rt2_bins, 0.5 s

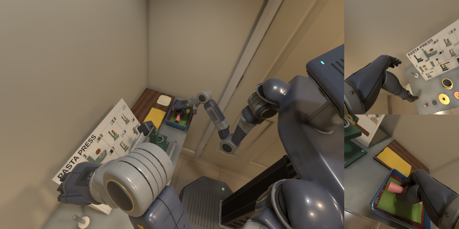R 433 -306 835, 0 0 -100, 100 -7 0, 4, tips 15 32 125, 16 58 126, 7 44 66, -10 42 58, -22 41 52. L 537 293 1186, 0 0 -100, -100 0 0, 96, tips 15 12 123, 21 -106 124, 4 -106 125, -13 -107 122, -28 -104 102. Base. Camera 387 378 1603, 8 -66 -74, -96 -26 12

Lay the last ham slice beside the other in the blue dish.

0 128 128 143 128 128 128 130 128 118 127 128 138 126 128 128 132 128 128 132 128 126 132 128 128 128 128 128 128 0 128 128 128 128 128 128 128 128 128 128 128 128 128 128 128 128 128 128
